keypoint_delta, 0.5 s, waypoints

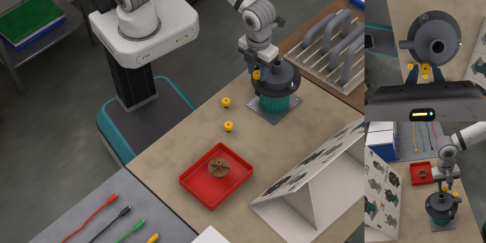R 116 1198 1115, 0 100 0, 72 0 -69, 34. Camera 1368, -7 78 62, 100 9 0

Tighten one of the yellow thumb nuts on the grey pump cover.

R500500500510501480491501519
